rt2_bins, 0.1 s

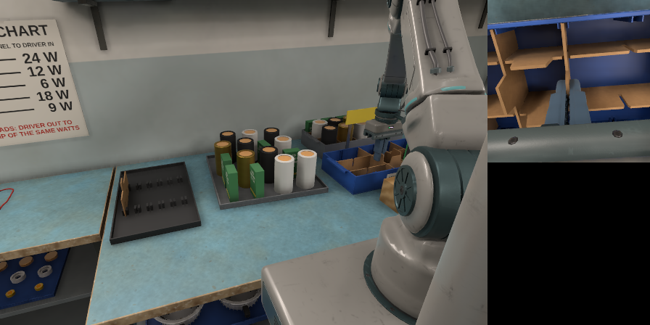R 522 -304 70, -1 1 -100, -3 100 1, 2. Base. Camera -161 332 486, 86 -24 -45, -28 -96 -3

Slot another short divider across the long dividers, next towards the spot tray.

0 128 128 128 128 128 128 208 128 128 128
